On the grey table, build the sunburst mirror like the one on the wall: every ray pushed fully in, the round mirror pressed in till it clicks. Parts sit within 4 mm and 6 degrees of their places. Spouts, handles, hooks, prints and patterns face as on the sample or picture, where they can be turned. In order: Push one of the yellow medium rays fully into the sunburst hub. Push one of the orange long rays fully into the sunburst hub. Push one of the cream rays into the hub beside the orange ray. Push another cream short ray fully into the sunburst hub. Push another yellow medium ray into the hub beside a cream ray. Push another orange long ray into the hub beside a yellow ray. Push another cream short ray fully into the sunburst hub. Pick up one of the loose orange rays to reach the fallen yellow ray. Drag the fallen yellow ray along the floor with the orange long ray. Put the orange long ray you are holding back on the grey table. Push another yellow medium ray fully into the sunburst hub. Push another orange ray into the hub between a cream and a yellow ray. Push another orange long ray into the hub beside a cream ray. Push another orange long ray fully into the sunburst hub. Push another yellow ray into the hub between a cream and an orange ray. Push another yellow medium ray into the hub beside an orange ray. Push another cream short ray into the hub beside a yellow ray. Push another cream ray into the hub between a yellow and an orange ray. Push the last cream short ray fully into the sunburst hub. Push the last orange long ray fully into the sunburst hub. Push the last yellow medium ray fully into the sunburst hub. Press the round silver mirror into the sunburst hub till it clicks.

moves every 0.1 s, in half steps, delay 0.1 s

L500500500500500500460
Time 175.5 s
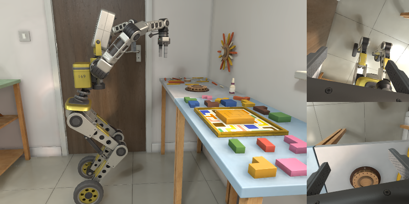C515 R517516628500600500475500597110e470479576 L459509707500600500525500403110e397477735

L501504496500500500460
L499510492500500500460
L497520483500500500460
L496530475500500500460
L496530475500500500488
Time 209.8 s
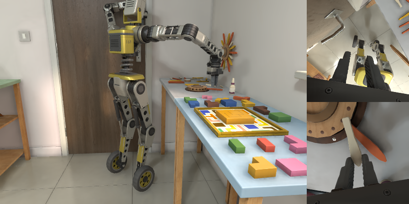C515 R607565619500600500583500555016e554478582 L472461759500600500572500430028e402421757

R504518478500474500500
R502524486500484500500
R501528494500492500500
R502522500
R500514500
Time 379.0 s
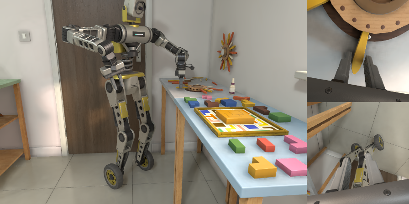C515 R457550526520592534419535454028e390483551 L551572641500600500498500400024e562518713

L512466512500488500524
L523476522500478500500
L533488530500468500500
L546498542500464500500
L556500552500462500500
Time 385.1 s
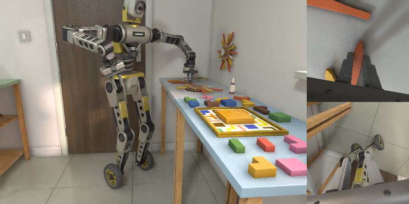C515 R457550526520592534419535454028e390483551 L575572686500600500599500512018e555487749

hold
hold
L500500500500506500500
L500500500500512500500
L500500498500510500500
L501500494
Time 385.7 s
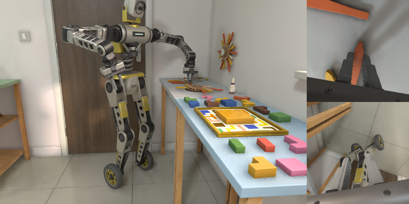C515 R457550526520592534419535454028e390483551 L575573686500600500600500508018e555487749

L504498487
L503498480
L504498476
L504498478498500500500
L504498476
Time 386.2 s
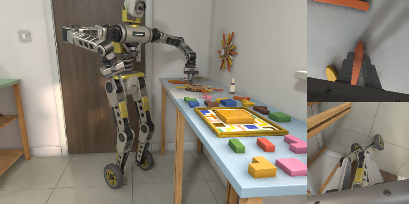C515 R457550526520592534419535454028e390483551 L576572683500600500600500506018e556491747

L505498472
L505498468
L505498468
L505496470494500499500
L505496472
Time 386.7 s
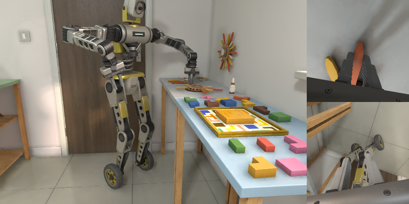C515 R457550526520592534419535454028e390483551 L576572677500600500600500506018e557497743

L505496470
hold
hold
L502498486494502499500
L501500496498500500510
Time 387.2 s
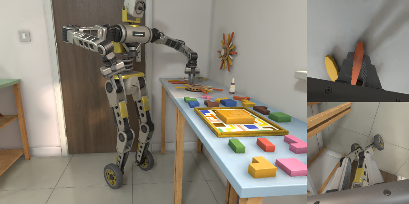C515 R457550527520592534419535454028e390483551 L576572677499600502600501507018e557498742

L498500498500500500507
hold
L500500502498500500500
hold
R502500500 L502492502
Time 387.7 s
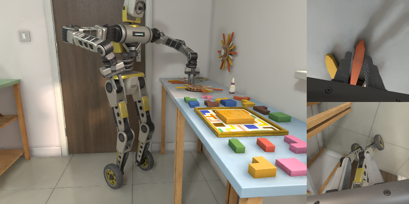C515 R457550526520592534418535454028e390483551 L576572677499600502600501507025e557498742

R500500500 L500482500
L498470502500494500500
L497466508500488500508
L496474513500478500500
L490488521500468500500
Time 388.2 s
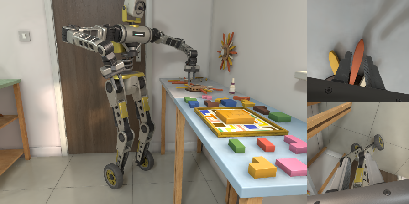C515 R457550526520592534419535454028e390483551 L576567678499600502599501511027e557494744

L487498530500464500500
L484500536500462500500
L483500542500462500500
L480500545500462500500
L480500545500462500500
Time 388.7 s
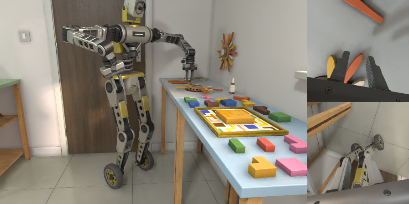C515 R457550526520592534419535454028e390483551 L573565686499600501590500543033e554483750

L480500545500462498500
L480500547500462498500
L480500547500462500500
L482500546500460500500
L480500545500460500500
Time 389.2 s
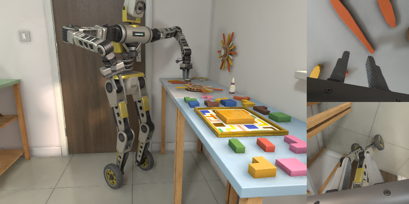C515 R457550526520592534419535454028e390483551 L567565699500600501569499572033e550467753

L480500547500462500500
L480500547498462500500
L482500546498462500500
L483500544500462500500
L483504538500462500500
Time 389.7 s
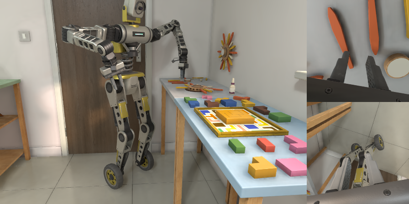C515 R457550526520592534419535454028e390483551 L562565712500600500538500593033e545454753

L486510532500464500500
L490516525500468500500
L493518517500474500500
L497516508500484500500
L499510504500492500500
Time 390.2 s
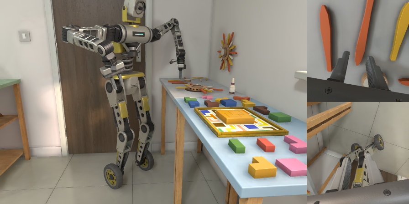C515 R457550526520592534419535454028e390483551 L559568719500600499509501600033e543452754

L500506502
hold
hold
hold
L500512500
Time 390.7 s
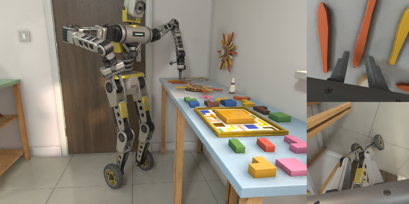C515 R457550526520592534419535454028e390483551 L559570720500600499503501600033e543453754

L502524500502502500500
L502526500
L500518500
L500508500
L500502500
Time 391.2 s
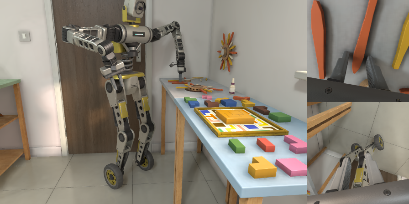C515 R457550526520592534419535454028e390483551 L559575720500600500504500600033e545458754

hold
L500500500500500500482
hold
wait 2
L500498500
L500490500
